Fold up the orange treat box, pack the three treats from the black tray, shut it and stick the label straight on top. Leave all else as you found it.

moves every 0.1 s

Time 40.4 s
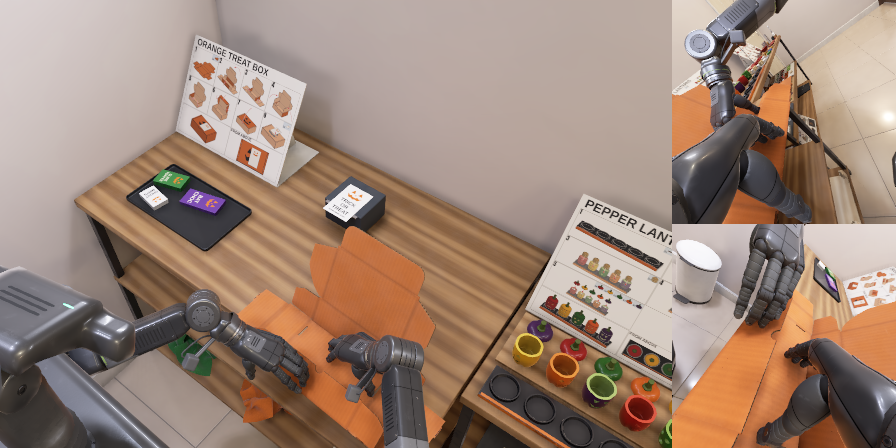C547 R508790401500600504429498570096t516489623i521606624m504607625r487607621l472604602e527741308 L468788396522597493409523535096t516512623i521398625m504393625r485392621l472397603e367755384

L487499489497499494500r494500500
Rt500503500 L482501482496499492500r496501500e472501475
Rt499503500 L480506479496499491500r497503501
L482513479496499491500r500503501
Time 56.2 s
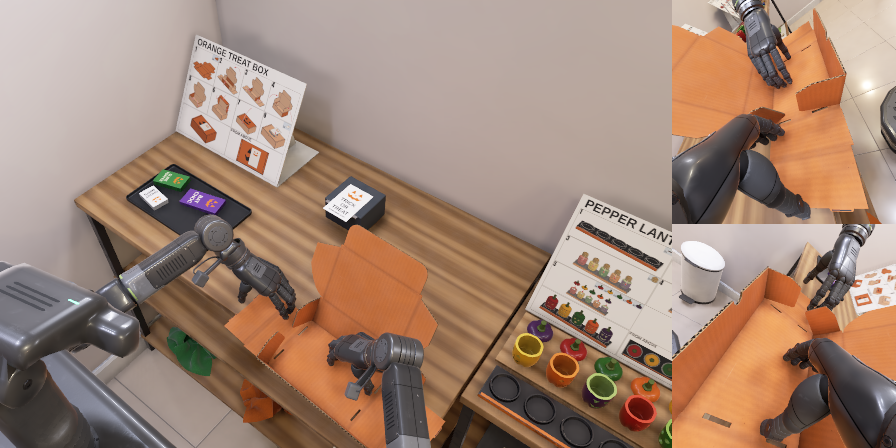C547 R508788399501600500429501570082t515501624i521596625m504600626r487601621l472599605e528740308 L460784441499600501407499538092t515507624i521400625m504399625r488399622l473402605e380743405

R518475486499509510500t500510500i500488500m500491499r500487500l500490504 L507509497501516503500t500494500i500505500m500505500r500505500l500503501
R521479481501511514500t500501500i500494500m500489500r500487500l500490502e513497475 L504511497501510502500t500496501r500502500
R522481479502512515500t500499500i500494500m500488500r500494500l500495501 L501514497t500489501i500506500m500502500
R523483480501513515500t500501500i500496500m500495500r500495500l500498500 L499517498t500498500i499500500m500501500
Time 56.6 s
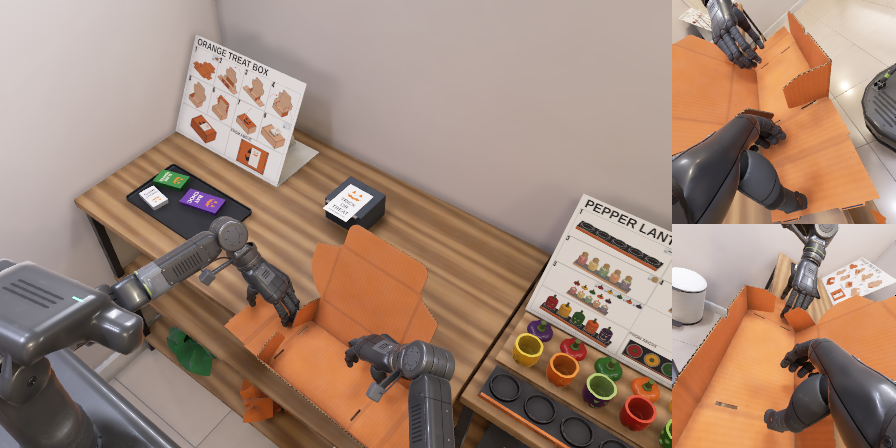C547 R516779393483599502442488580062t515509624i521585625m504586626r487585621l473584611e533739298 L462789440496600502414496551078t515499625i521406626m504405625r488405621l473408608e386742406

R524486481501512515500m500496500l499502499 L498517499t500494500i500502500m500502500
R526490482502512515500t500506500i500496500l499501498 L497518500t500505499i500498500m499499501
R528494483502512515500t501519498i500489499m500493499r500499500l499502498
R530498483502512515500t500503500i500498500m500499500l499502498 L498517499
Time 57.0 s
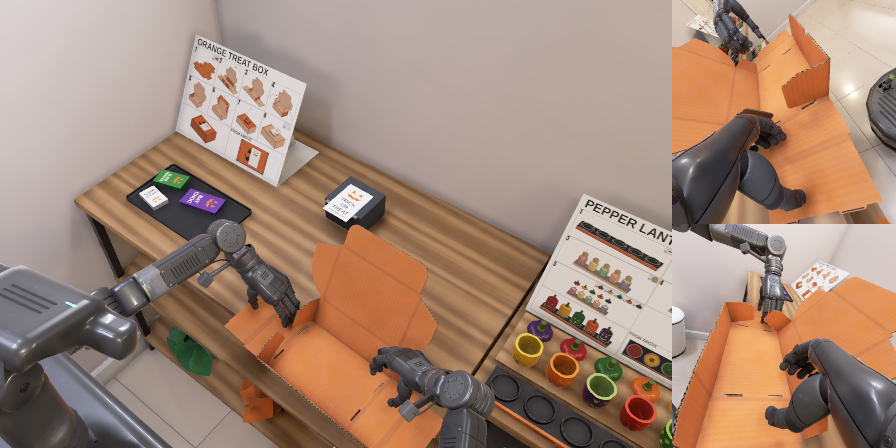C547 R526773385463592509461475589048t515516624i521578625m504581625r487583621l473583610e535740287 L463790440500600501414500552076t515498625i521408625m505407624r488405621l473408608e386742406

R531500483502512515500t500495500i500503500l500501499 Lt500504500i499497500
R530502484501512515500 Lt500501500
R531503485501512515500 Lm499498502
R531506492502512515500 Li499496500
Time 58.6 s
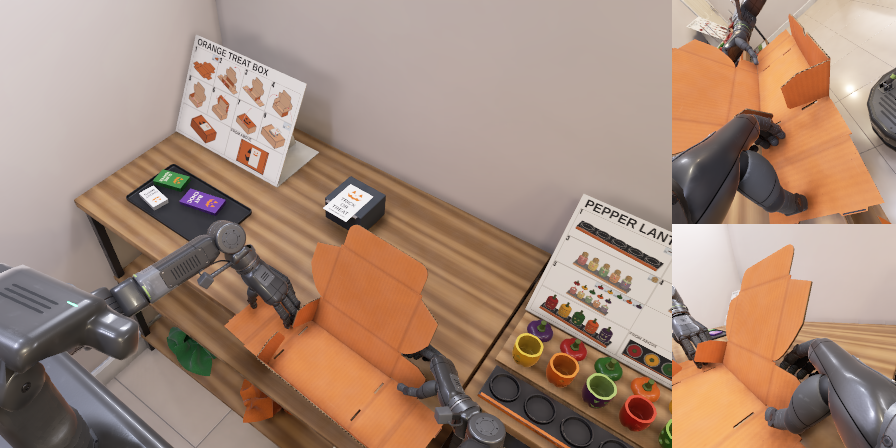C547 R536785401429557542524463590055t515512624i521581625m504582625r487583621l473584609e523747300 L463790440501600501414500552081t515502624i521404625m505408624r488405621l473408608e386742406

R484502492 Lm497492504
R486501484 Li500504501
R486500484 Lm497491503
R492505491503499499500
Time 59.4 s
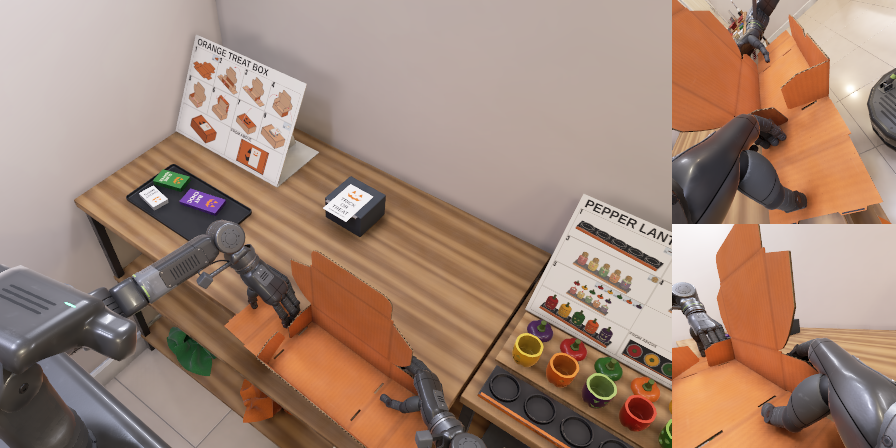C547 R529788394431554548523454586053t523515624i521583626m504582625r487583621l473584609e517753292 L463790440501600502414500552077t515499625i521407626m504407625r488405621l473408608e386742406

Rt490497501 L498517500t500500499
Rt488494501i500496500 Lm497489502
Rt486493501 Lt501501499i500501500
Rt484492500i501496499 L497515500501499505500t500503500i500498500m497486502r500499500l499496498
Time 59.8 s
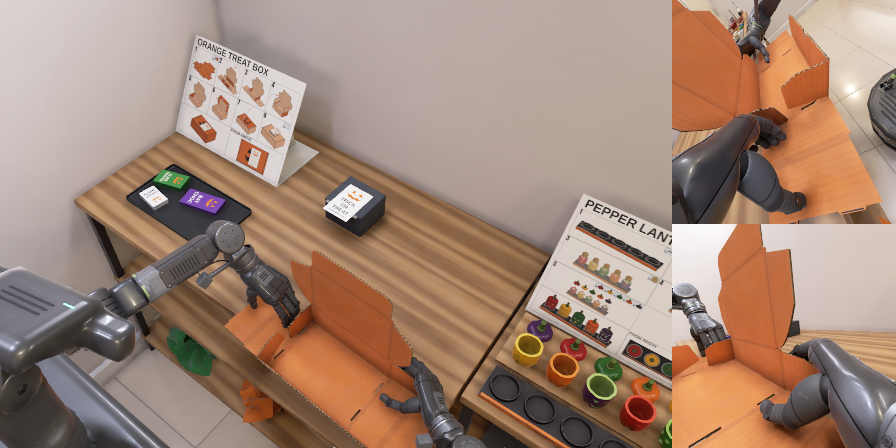C547 R530788394431554548523453585051t524516624i521583626m504582625r487583621l473584609e517753293 L463790440501600501414500552077t515499624i521407626m504407625r488405621l473407608e386742406

R498508502t482491499 L489504503499496499500t500508501i500492500m496480501r500493500l499491496
Rt481491499 L478494505497493492500t500512499i500489499m497475499r500491500
Rt479491499 L467491505495491488500i500493499m498479496e461509484
Rt477491499i500498500 L458493505495491485500t501506499i500495499m502501499r500494500l499495497
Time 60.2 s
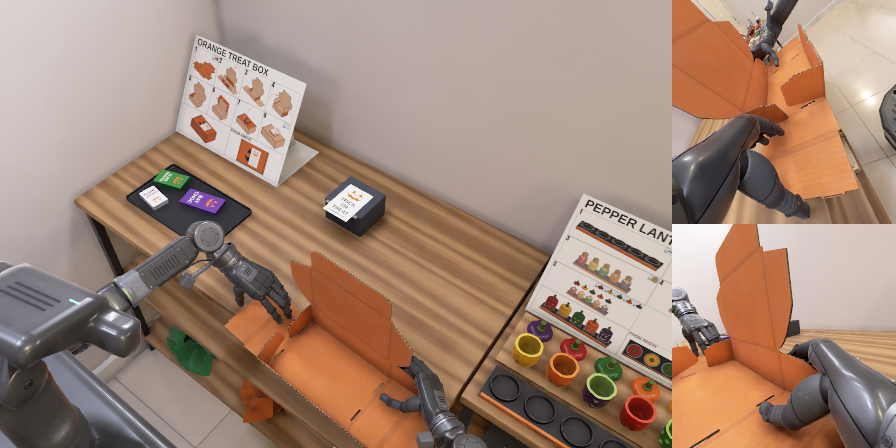C547 R530788395430553548523453585052t525514624i522581625m504582625r487583621l473584609e517753292 L455788441513599497411513544096t515510623i521397625m501383625r488397622l472399604e375745402

Rt476491498 L453498504495491484500m503509500
Rt474491498i499498500 L453500503495492484500m503511501
Rt473490497 L454502503494492483500
Rt472490497i500499500 L455505502494491483500
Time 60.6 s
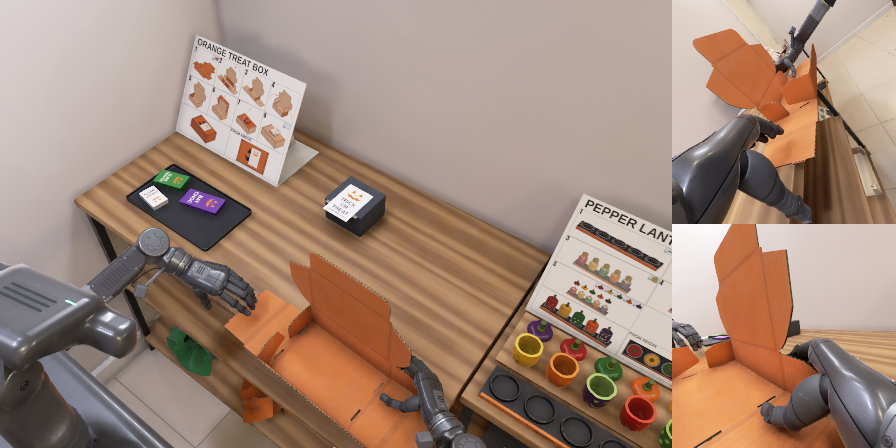C547 R529788395430553548523454585052t522514624i520580625m504582625r487583621l473584609e517753292 L436787442538592493413538532096t516513623i521396625m504393625r488393622l472399604e359748391

Rt471490497 L458515500494491484500
Rt471490496i501500500 L464526496494492484500
Rt471489496 L473538492494492483500
Rt471489496 L483546488495492484500
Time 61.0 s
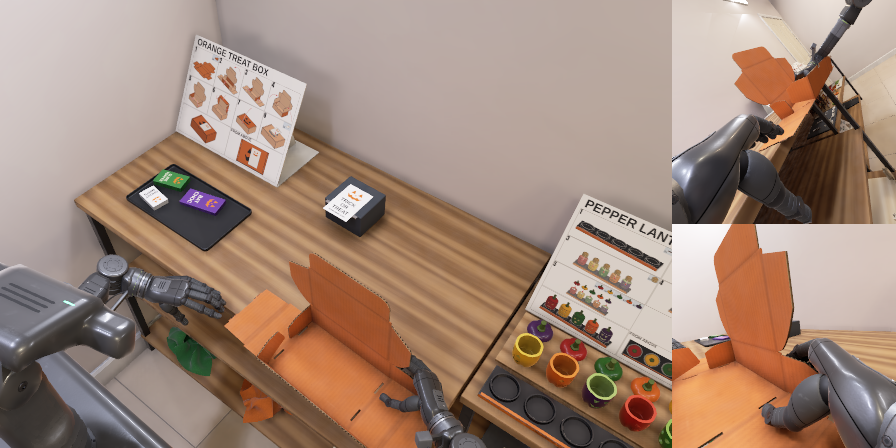C547 R529787395430553548523454585053t520513624i521581625m504582625r487583621l473584609e517753292 L421797440561579492423561517096t516513623i521396625m504393625r488393622l472399604e356752381

Rt470489496 L501545483495492484500
Rt469489495 L516537481495493485500
L526517487496496492500
Ri500500501 L526494496499500499500
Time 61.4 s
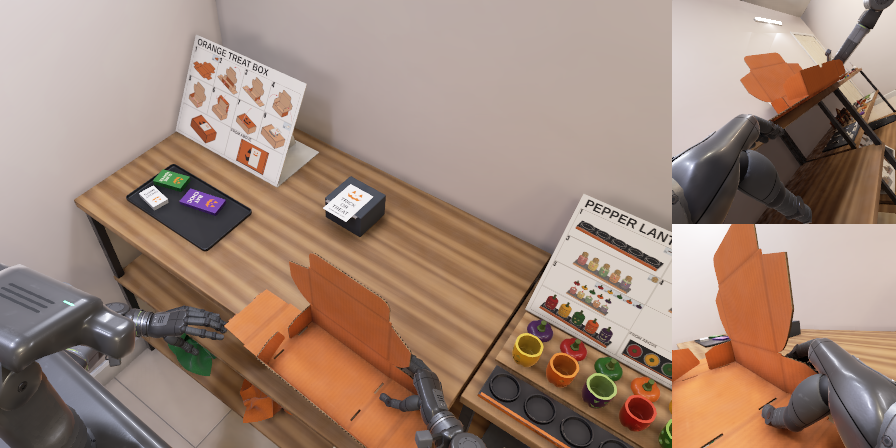C547 R529787395430553548523454586054t520512624i521581625m504582625r487583621l473584609e517753293 L425811433576564494436577505096t516513623i521396625m504393625r488393622l472399604e366757378

L517475501500503503500
L509464502500504506500
Ri500499500 L509458503501504510500
L514458504502504514500
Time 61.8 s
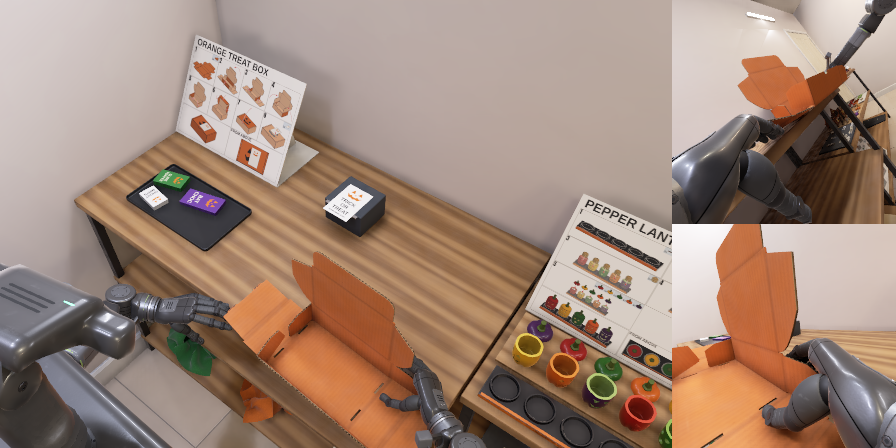C547 R529787395430553548524454586054t520513624i521582626m504582625r487583621l473584609e517753293 L430797433570571491430571509096t516513623i521396625m504394625r488393622l472399604e361757375

Ri500499499 L519458504502503517500e478487510
L521460503501501517500e481485516
L523462500500500517500
L525466497498498517500
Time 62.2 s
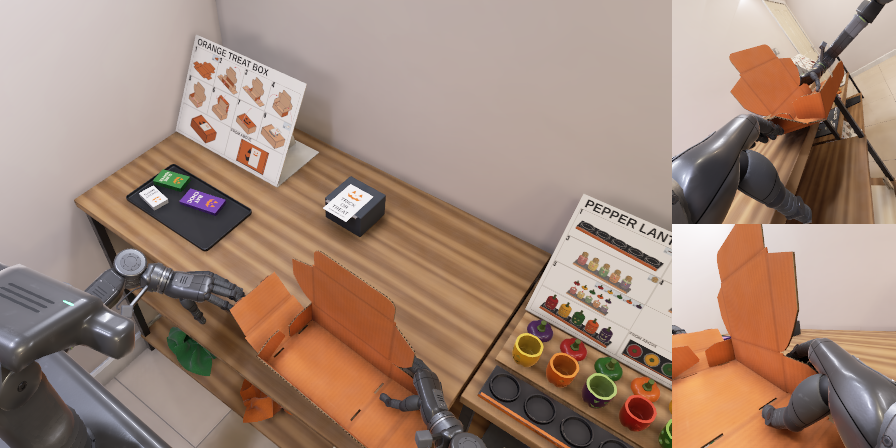C547 R529787395430553548524454586054t520513624i521582625m504582625r487583621l473584609e517753293 L437781434549586491414550513096t516513623i521396625m504394625r488393622l472399604e353751381

Rt470490494 L526474493496492513500m500499500
Ri501498500 L526481489495486509500
Rt470491494 L525486485495484506500
Rt471492495 L525488484496483504500
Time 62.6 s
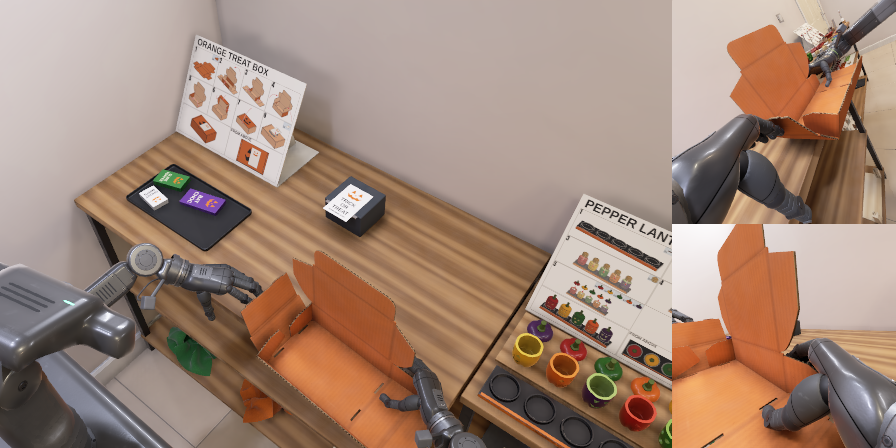C547 R529787395430553548524454586055t520512624i521582625m504582625r487583621l473584609e517753293 L447772430536593492407536495096t516513623i521397625m504393625r488393622l472399604e352749384

Rt473493495 L522492484497482501500i501496499
Rt472493495 L520495483498482498500i501495498
Rt474493495 L519497482498482497500
Rt475493496i500498500 L519498482499482497500
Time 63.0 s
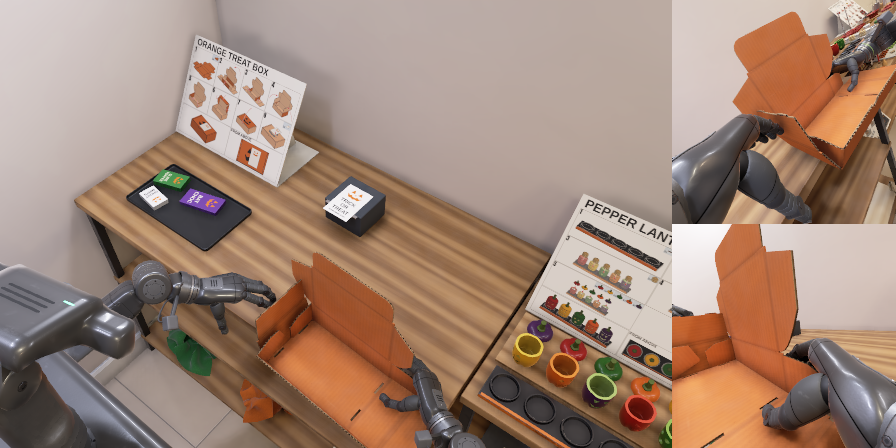C547 R529787395430553548524454586054t520513623i521582625m504582625r487583621l473584609e517753292 L455770422539592499412537469096t516513623i521395624m504393625r488393622l472399604e354754375

Rt477492496 L518500482502482497500i500497499
L517501483506483496500
Rt477493497i500497500 L517503483507484496500
Rt478492497 L516503484507485497500i501499500
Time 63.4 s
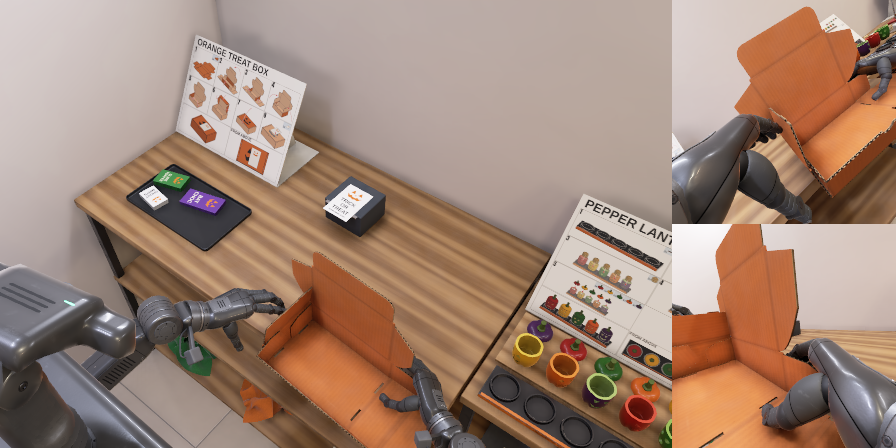C547 R529788395430553548524454585054t521513623i521582625m504582625r487583621l473584609e517753293 L462769415543589515425544450096t516513623i520392623m504393625r488393622l472399604e364762354

Rt480492498 L511502490504490499500e518506466
Rt481492498 Li502500500e505501488
Rt482492498 Li502501500
Rt483492499
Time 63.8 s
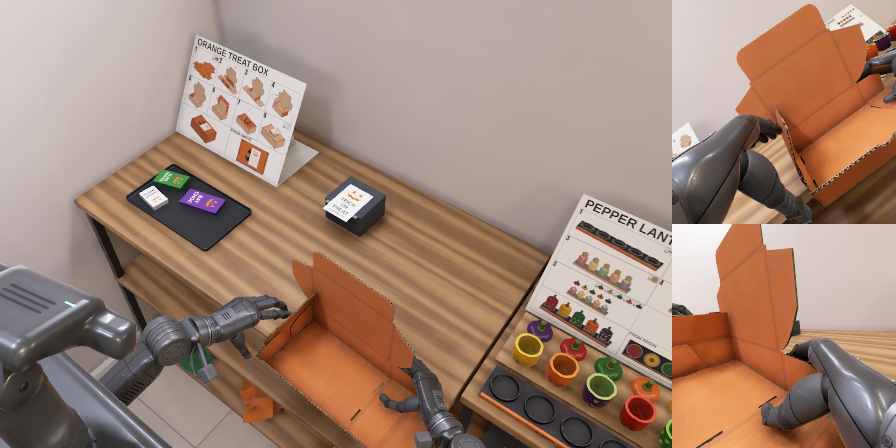C547 R529788395430553548523453585054t523513623i521582625m504582625r487583621l473584609e517753293 L464769413542588523431547445096t515513623i520393623m504393625r488393622l472399604e369764345

Rt484492499 Li503501500
Rt485492499
Rt487492499 Li502502501
Rt488492500 Li502504501
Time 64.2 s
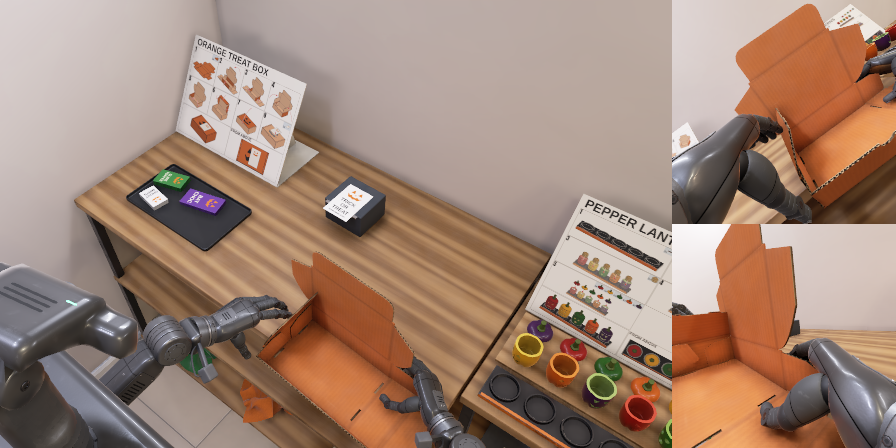C547 R529788395431553548523453585053t524514622i521582625m504582625r487583621l473584609e517753293 L464770413542588522431547445096t515513623i521393623m504393625r488393622l472399604e369764345

Rt489493500 Li502506502
Rt490494500 Li501507502
Rt489494500 Li501507502
Rt487494500 Li501507502
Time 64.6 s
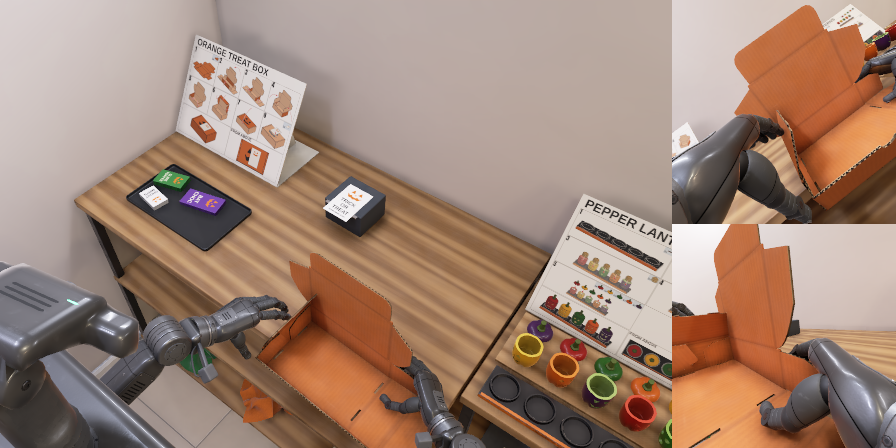C547 R529789395431554548523453585052t525514622i521581625m504582625r487583621l473584609e517753293 L464770413542588522431547445096t515513623i521398625m504393625r488393622l472399604e369764345

Rt487494500 Li501507502
Ri499498501 Li501507502
Rt486494500 Li501507502
hold
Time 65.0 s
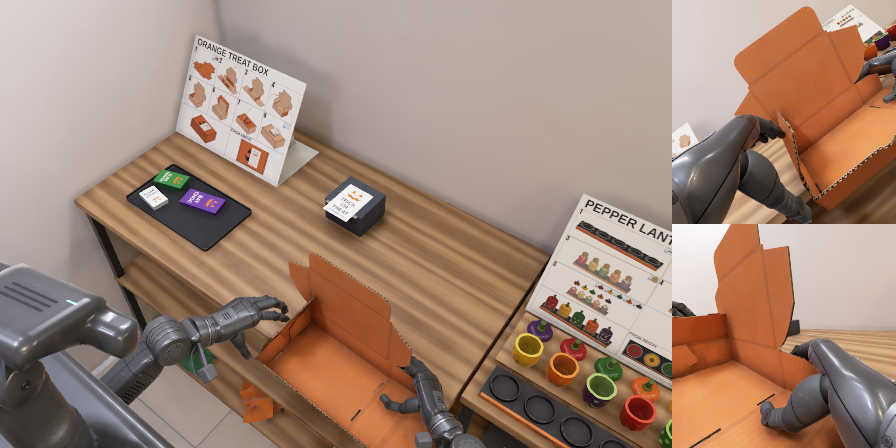C547 R529789395431554548523453585052t525515622i520581626m504582625r487583621l473584609e517753293 L464770413542588522431547445096t516513623i521403626m504393625r488393622l472399604e369764345

Rt485495500 Li501505501
Ri501499499
Rt485496500 Li502503500
Rt484496500
Li502501500
Rt483496500
Li501502501
Rt482497500
Rt482496500
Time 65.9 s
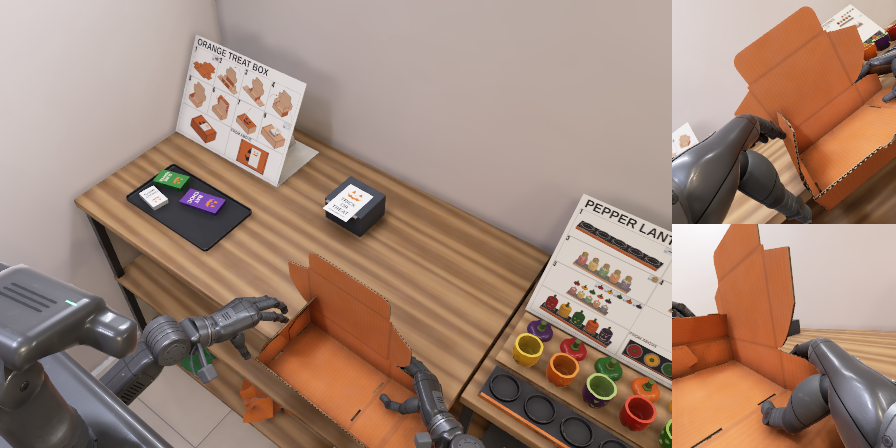C547 R529789395431554548523454586051t524516622i521582625m504582625r487583621l473584609e517753293 L464770413542588522431547446096t516513623i521404627m504393625r488393622l472398604e369764345

Rt481496500
Rt481495500 Li501501500
Rt480494500
Rt479494500i501498500 Li501500500
Li501501500
Rt478493500
Li501499500
Rt477492500
Rt477492499
Rt476491499 Li501500500
Li501499500
Rt475490498
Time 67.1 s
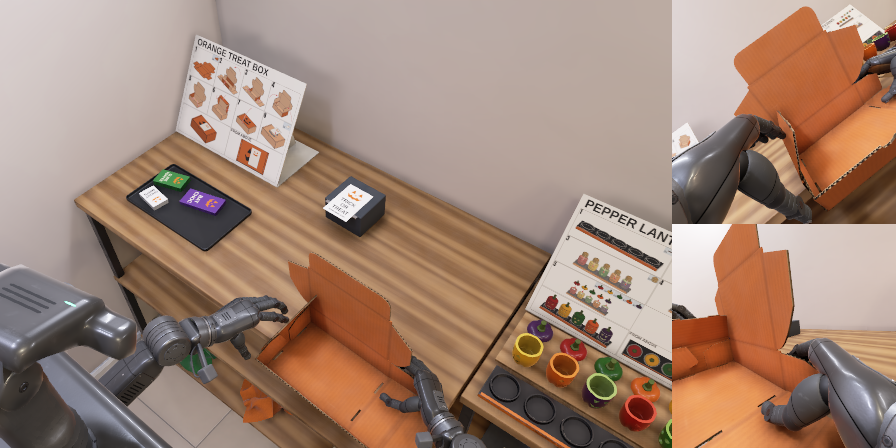C547 R529788395430553548523454585051t522515624i521582625m504582625r487583621l473584609e517753293 L464770413542588522431547446096t516513623i521403627m504393625r488393622l472398604e369764345

Ri500498500
Rt474489497 Li501499499
Li501498499
Rt473488497
Rt472488496 Li500500501
Rt472487496 Li500501501
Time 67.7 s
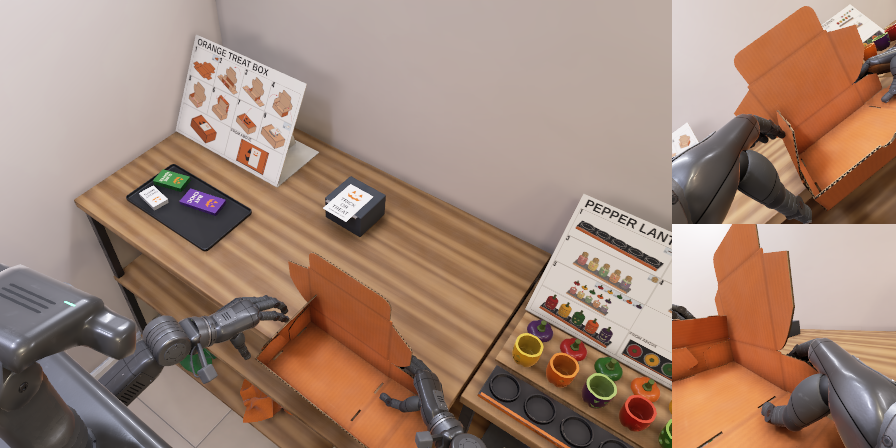C547 R529788395430553548523454585052t521515624i521581625m504582625r487583621l473584609e517753293 L464770413542588522431547446096t516513623i521402626m504393625r488393622l472398604e369764345

Rt471487496 Li501500500
Li501499499
Rt471488496 L506502500501498501500i502498499
Rt471488495 L514505497504494501500e517503482
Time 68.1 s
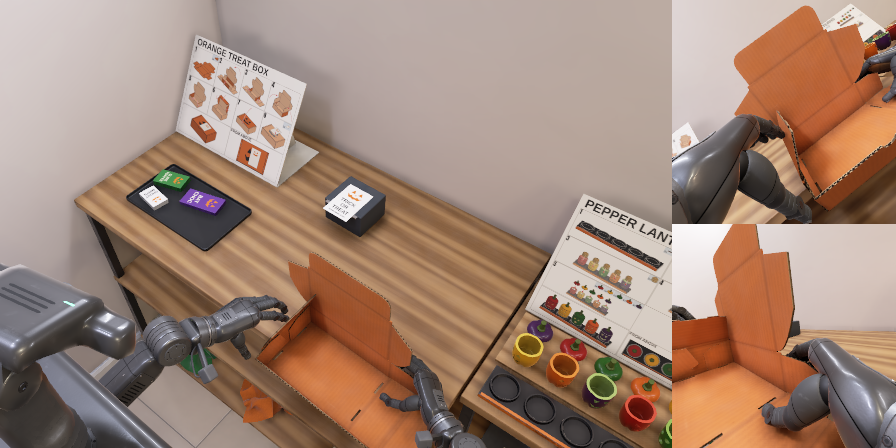C547 R529787395430553548524454585053t520513624i521581625m504582625r487583621l473584609e517753293 L465770413542588523431547445096t516513623i520402626m504393625r488393622l472398604e370764344

Rt471488495 L521507494505491502500e524503477
Rt470489495 L524507495505491504500e528502481
Rt471489495 L525506498503493507500t502498501i502500500e529502493
Ri501499500 L525506503501496510500i502501501e527503510
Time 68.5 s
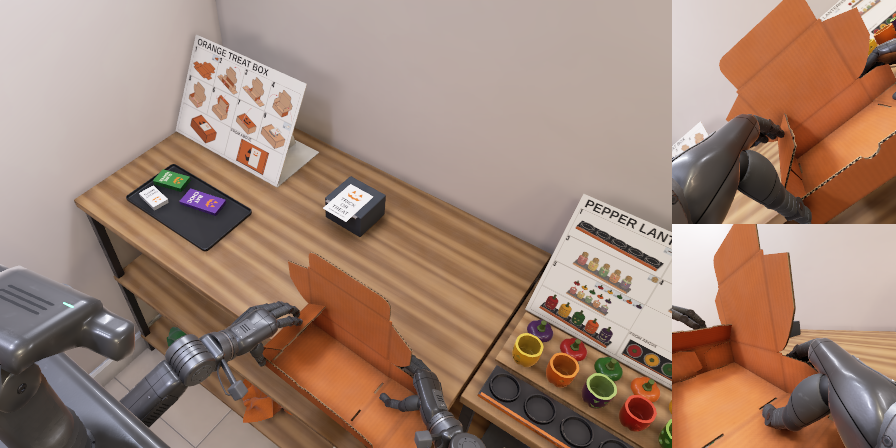C547 R529787395430553548524454585053t519513624i521581625m504582625r487583621l473584609e517753293 L473772411534588534436548440096t515514622i521401625m504393625r488393622l472398603e381765337

L523506505498499513500i501502501e522503527
Rt471490495 L518506505496502515500t501496501i501503501e516502541
Rt473490495 L513507503494504517500e512500549
L512508501493506518500t501495502e512497552
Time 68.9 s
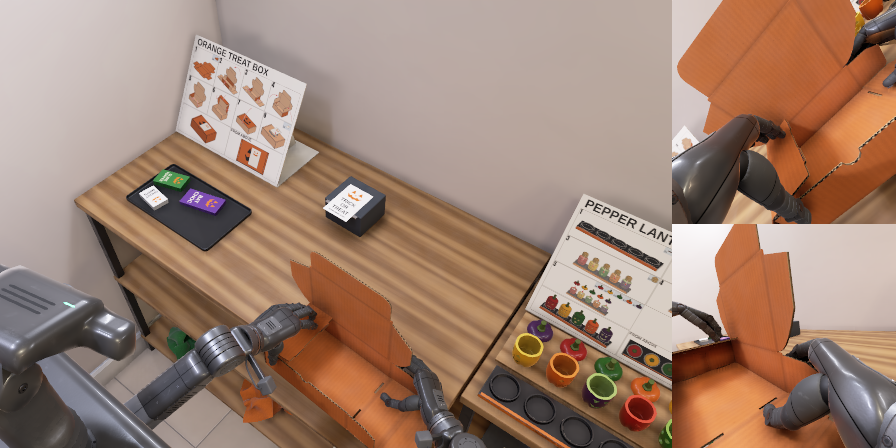C547 R529787395430553548524454585053t519514624i521582625m504582625r487583621l473584609e517753293 L479775412515595529427530439096t514515622i521402626m504393625r488393622l472398603e389766353

Rt475489495 L511509500493506518500t502494502l500498499e514493548
L509510500493506518500i501500500e516490543
Rt478489496 L507510500493506517500t502492503e515489539
Rt479489496 L505510500493506517500t502491503i500501500m500501500e514486540
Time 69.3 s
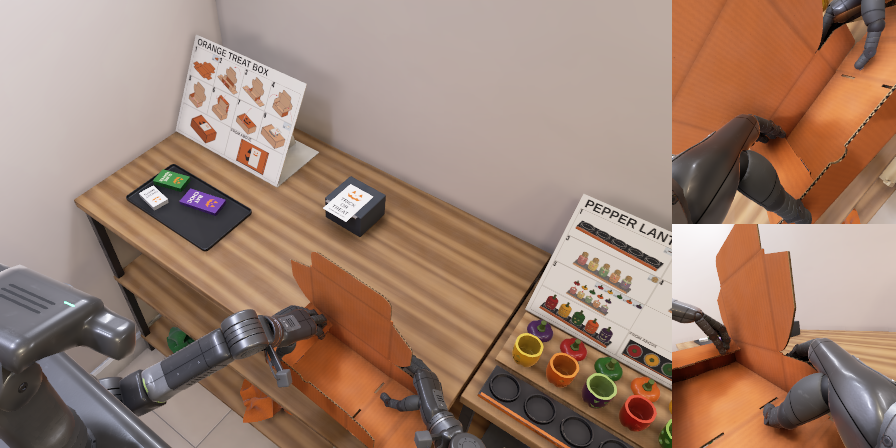C547 R529787395430553548524453585053t519514623i521582625m504582625r487583621l473584609e517753293 L482778411493598520417505445096t515516622i522402626m504392625r488393622l472396602e395762371

Ri500498500 L500511502494505517500t502490503i499496499e511485538
Rt480488497 L493513505495504516500i499493498e505486533
Rt481488497 L488514507497507513500t501490503i500493498m501503501e495489526
Rt483489498i500497500 L486511508499513506500t499491502m500501500r500503501
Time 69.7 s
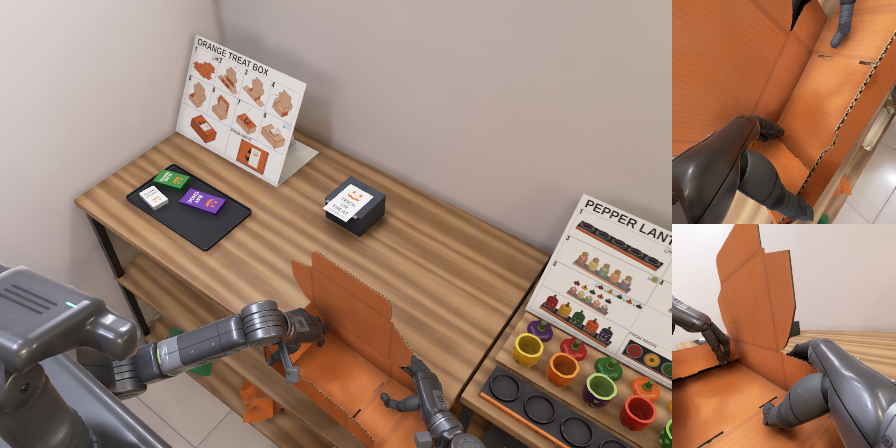C547 R529788395430553549524453585053t521514623i521583625m504582625r487583621l473584609e517753293 L479782411473595515414484452096t518513623i521396625m504394625r488390621l472396602e397756385

Rt484488498 L486507508499517501500r499504501
Rt486487498 L487503507498518498500t497495501i500499500m500499500
Rt487487499i500497500 L488501507498518497500t496498500r499505501
Rt489487499 L489501507498518497500t496500500
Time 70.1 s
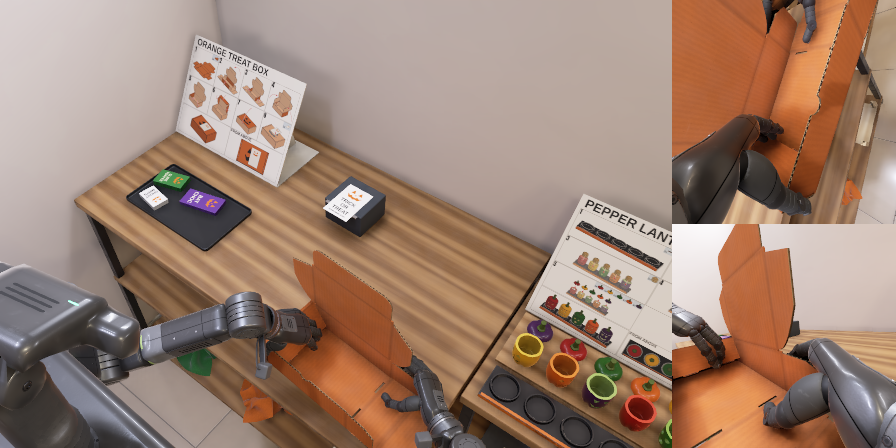C547 R529788395431553549523453585052t520515622i521582625m504582625r487583621l473584609e517753293 L474784413480596521404485476096t517506624i521394624m504394625r487392621l472396602e387755390

Rt490486499 L491501506498515498500t496500499r500505501
Rt490487499 Lt497501499r500504502
Rt489486499i500497500 L498500503499502500500t497501499
hold
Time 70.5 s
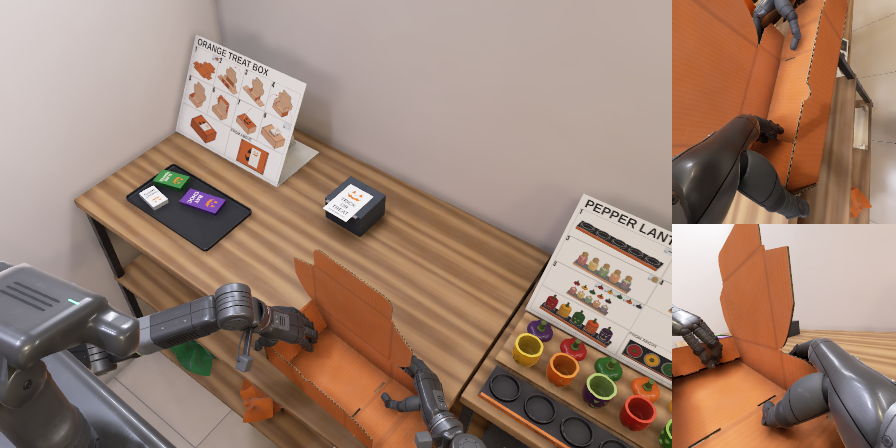C547 R530788395431553549523453585051t522515621i521582625m504582625r487583621l473584609e517753293 L472784414485596522401487490096t515508623i521394624m504393625r488393622l472396602e382753392

hold
Lr499504501
Lt500499500
L501501502499504500500t501494502i500505501m500506500r500507500l500504502
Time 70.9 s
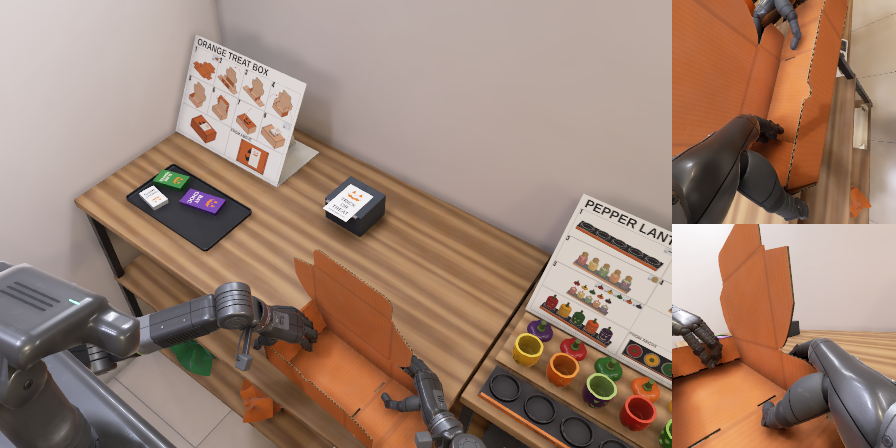C547 R530788395431553549523453585052t522515621i521581625m504582625r487583621l473584609e517753293 L472784414485596521401487490096t514508623i521394624m504393625r488393622l472396602e382753392

L503501505497511499500t501495502i500511501m500511500r500512500l500508504
L504501507496516498500i500512501m500512500r500512500l500508504
Rt488488500 L504500507495518498500t500497501i500512500m500512500r500512500
Rt489488500 L504500507494518498500t500498500i500511500m500512500r500512500l501506503
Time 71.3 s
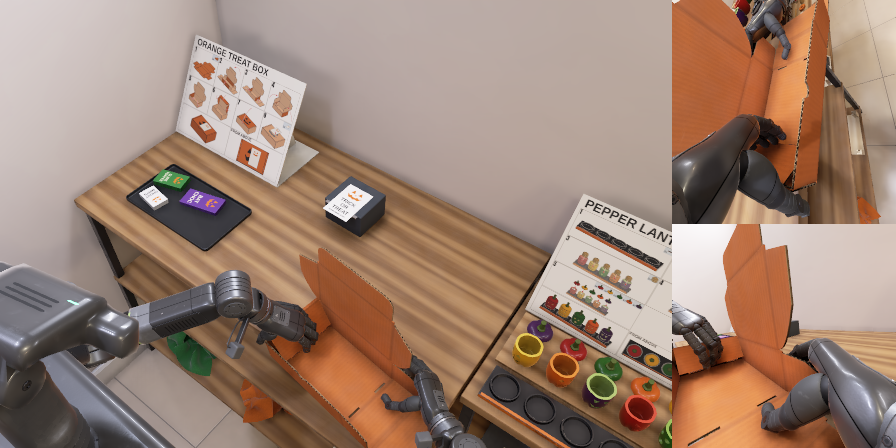C547 R530788395431554549523453585053t523513621i521581625m504582625r487583621l473584609e517753293 L473784416491598519401488511085t515507624i521408626m504407625r488404621l472404607e381750397

Rt488488500 L505500507494518499500i500511500m500507500r500498500l501510503
L505501507494518499500i500511500m500497500l500514502
Rt487488500 L504500506493517500500i500512500r500493500l500514501
Rt486489500 L504499504493516500500t500491502i500501500m500503500r500501500l500504500
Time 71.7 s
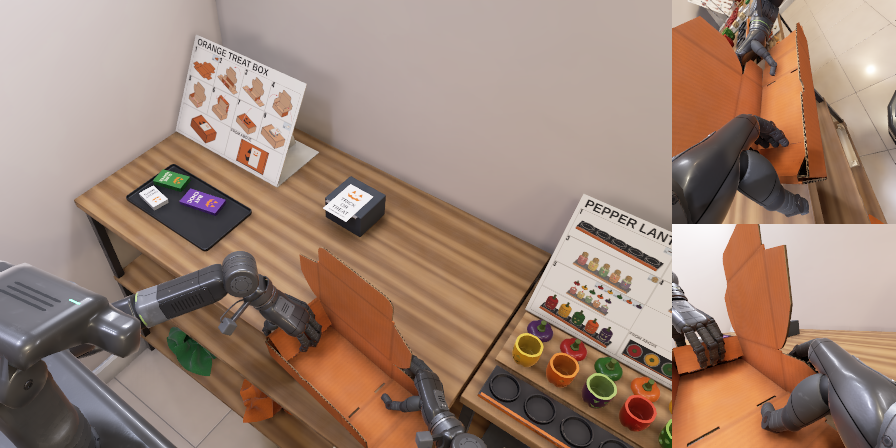C547 R530788395431554548523453585053t523513621i521581625m504582625r487583621l473584609e517753293 L475784419496599512408492538075t515505624i521421626m504409625r488403622l472419609e384745402

Ri500499500 L505499503494514500500r500501500
Rt485489499 L503499503495513500500t500491501i499498500m500507500r500501500l500498500
L501499504495512501500r500501500
L500499503496509501500i500501500m500502500
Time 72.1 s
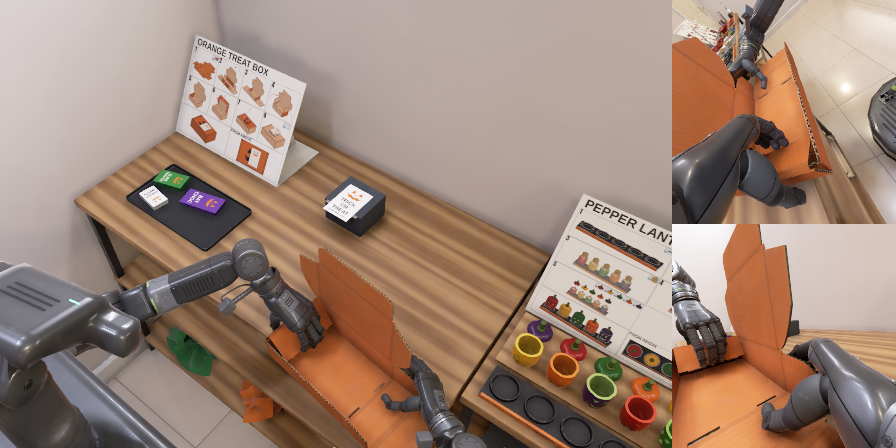C547 R530788395431554548523453585053t523513621i521581625m504582625r487583621l473584609e517753293 L477784420497600504417495556063t515495626i521419626m504415625r488404622l473419610e389743405

Rt484489500 L500500502t500498500i500503500m500502500l500501500
Ri501499500 L500500501499501500500m500503500r500501500l500502500
Rt483489500
Rt483489499 Lt500499499i500504499r500501500l500502500
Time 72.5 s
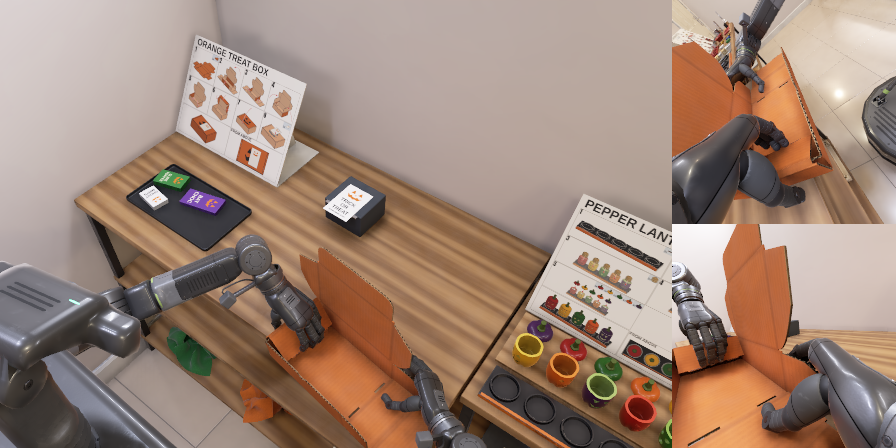C547 R530788395431554548523453585053t523513621i521581625m504582625r487583621l473584609e517753293 L477784420497600502419497559060t515493626i521420626m504417626r488406622l472421609e391742406

Lt500499499m500502499r500501500
Rt482489499 Lt500498499i500504499m500503499r500501500l500502500
Lt500496500i500505500m500504500r500501500l500504500
Lt500495500i500506500m500505500r500501500l500504500
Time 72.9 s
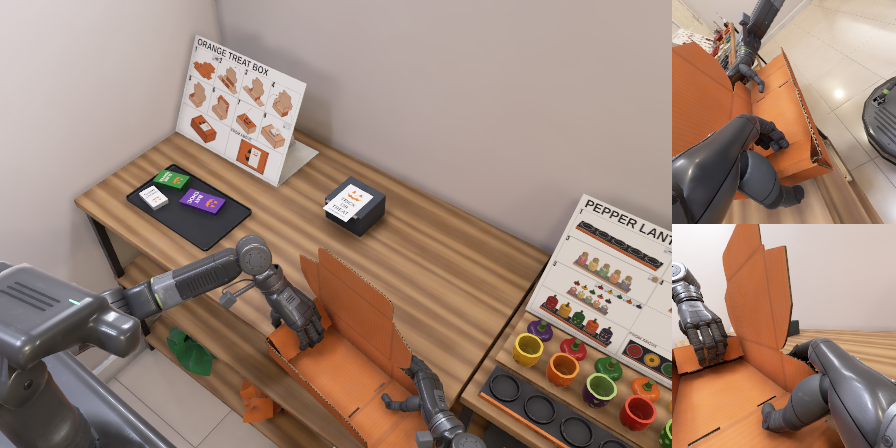C547 R530788395431554548523453585053t522513621i521581625m504582625r487583621l473584609e517753292 L477784420497600502419497559054t515490625i521423625m504419625r488407621l472424609e391742406

Rt481489499i500500499 Lt500494500i500507500m500506500r500501500l500504500
Lt500493499i500508499m500507499r500502500l500504500
Lt500492499i500509499m500508499l500504500
Rt480490499i500500501 Lt500491499i500510499m500509499r500502500l500505500
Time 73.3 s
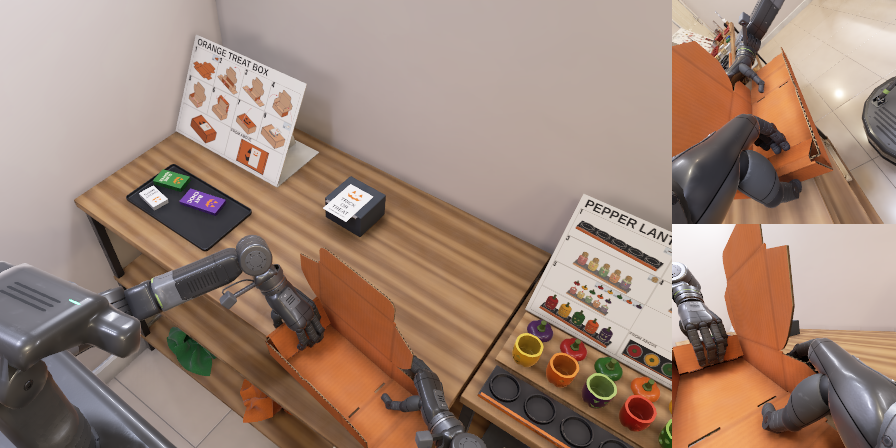C547 R530788395431554548523453585053t522513621i521582625m504582625r487583621l473584609e517753292 L477784420497600502419497559041t515483624i521429625m504425625r488408621l472429609e391742406

Lt500491499i500511499m500509499r500502500l500505500
Lt501488498i500509498m500507499r500502500l500505500
Rt480490498 L500501500t501487497i500509498m500506499r500502500l500505500
Ri500498500 L500503500t501485497i499508498m500505499r500503500l500504500
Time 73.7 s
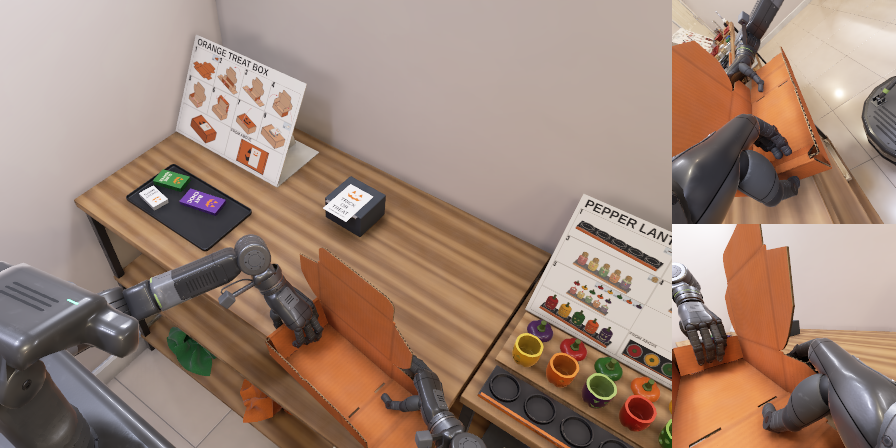C547 R529788395431554548523454585054t521513621i521583626m504582625r487583621l473584609e517753292 L476784420497600502419497559028t515478623i521438624m504433624r488411621l472436610e390742406

Rt480490498 L500504501501500501500t502485497i499507499m500505500l500503500
L500505501t502484497i500507499m500504500r500503500l500503500
Rt479490499i501498500 L501505500t502484497i500508499m500504500r500503500l500503500
L501506500t502483496i500509498m500505499r500503500l500503500
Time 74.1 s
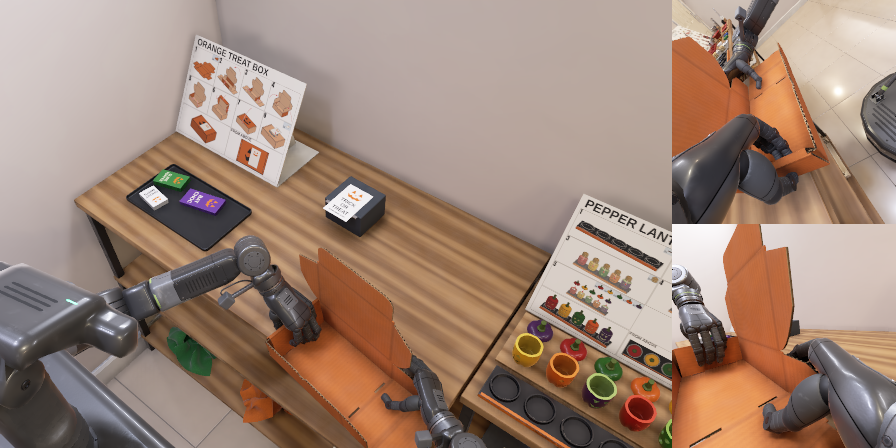C547 R529788395431554548523454585054t520513621i521582626m504582625r487583621l473584609e517753292 L475786421497600503419495559018t515473623i521443624m504438624r488415621l472439610e390742406

L500506500500500501500t502482495i499508498m500506498r500503500l501502499
Rt479490498 L500507500t502481495i500508498m500506499r500503500l501503499
L501507499t502481494r500503500
Ri500497500 Lt502480494i500507498m500504499r500503500l500501500
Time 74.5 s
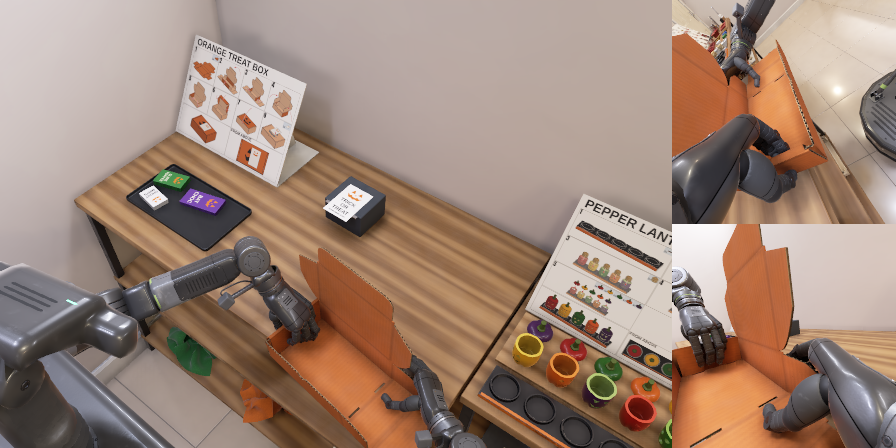C547 R529788395431554548523454586054t520513622i521582626m504582625r487583621l473584609e517753292 L475787422496600504419494559010t515470623i521447624m504443624r488419621l473441609e390742406

Lt502479493i499508498m500504499r500504500
Rt478490498 Lt503477492i499509497m500505498r500504500
Lt503476492i499510497m500506499r500504500l500501500
Lt503474491i499510496m500506498r500504500
Lt503473490i499511496r500504500l500502500
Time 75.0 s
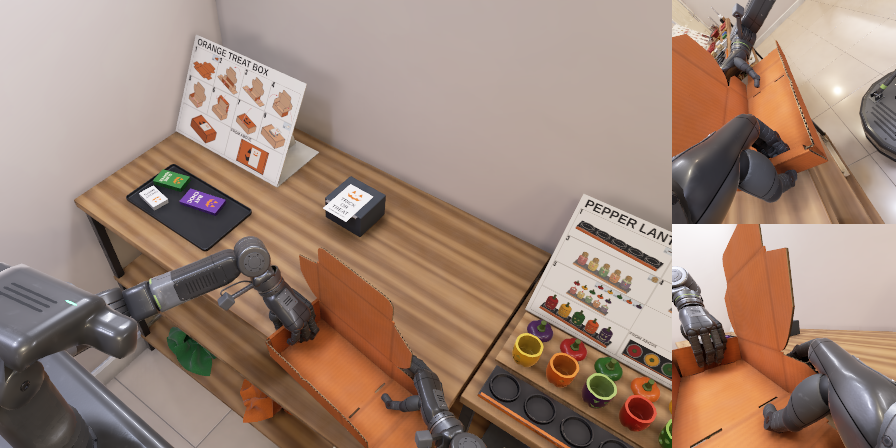C547 R529788395431554548523454586054t520513622i521582626m504582625r487583621l473584609e517753292 L475786421496600504420495559009t515470623i521448624m504445624r488423621l473441609e390742406

Lt504472489i499511495m501506497r500504499
Ri501497499 Lt504471488i500512495r500504499
hold
Rt478491497 Lt504469487i499513494m500507497r500503500l500502499
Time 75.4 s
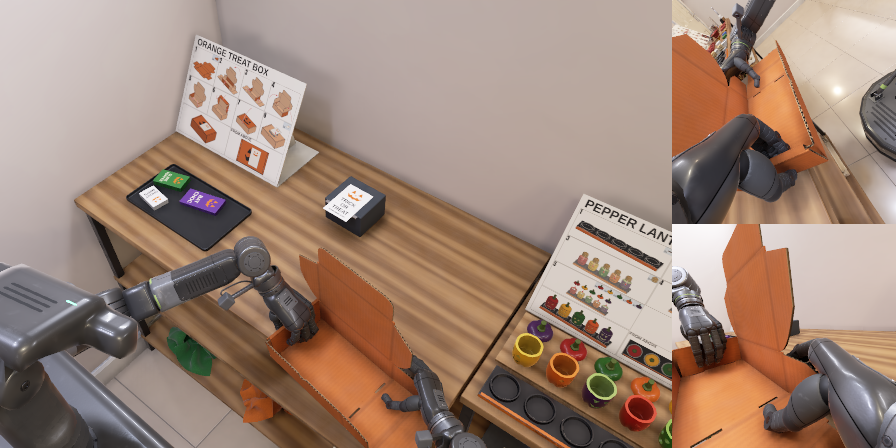C547 R529788395431554548523454586054t520513622i521582625m504582625r487583621l473584609e517753292 L475786421496600504420495559008t515469623i522448624m505445624r488428621l473442609e390742406

hold
Ri501496500 Lt504468486i499514494r500503500
hold
Rt478491498 Lm501508496r500503500l500502500
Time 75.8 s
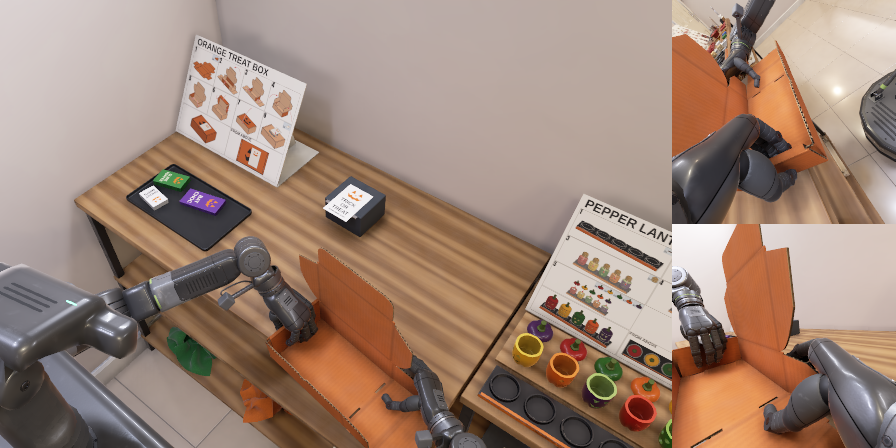C547 R529788395431554548523454586054t519513621i521582625m504582625r487583621l473584609e517753292 L475786421496600504420495559007t516469623i525449625m504445624r488432621l472442609e390742406

hold
Rt477491498
Lr500503500l499503500
Ri501496501
hold
Lt504468486i494513493r500503500l501504499
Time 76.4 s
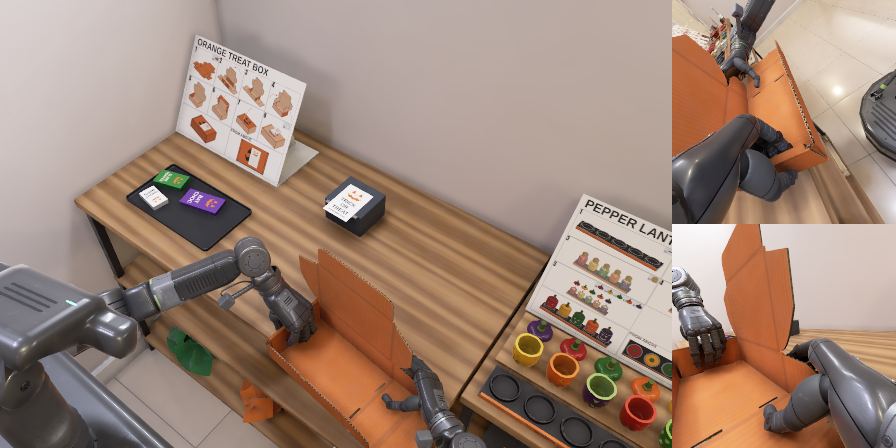C547 R530788395431554548524454586054t519513621i521582626m504582625r487583621l473584609e517753292 L475786421496600504420495559007t516469623i525449625m505445624r488436621l472443610e390742406

Lt504469487
L502504499t502485495i499506497m500504498r500501500l500502500
L503503499t501500500i507501500m500499500r500498500l500499500
L503502499t501501500i507499500m500498500r500497500l500498500
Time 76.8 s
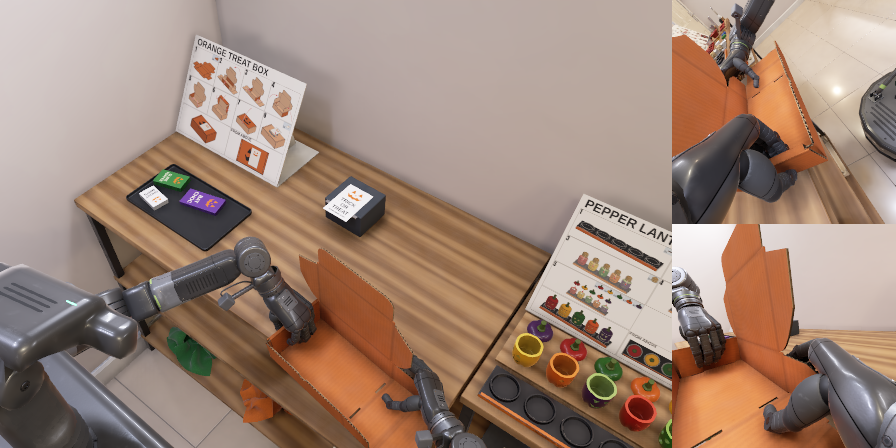C547 R530788395431554548524454585054t519513621i521582626m504582625r487583621l473584609e517753292 L475786421496600504420494559008t516470623i522449624m505446624r488437621l472443610e390742406

Ri501496499 Lt500501500i503498500m500498500r500496500l500498500
Lt501501499i502497500m500497500r500496500l500497500
Lt501501500i501496501m500495501r500496500l500496500
Rt476492497 Lt501501500i501496501r500498500l500496500
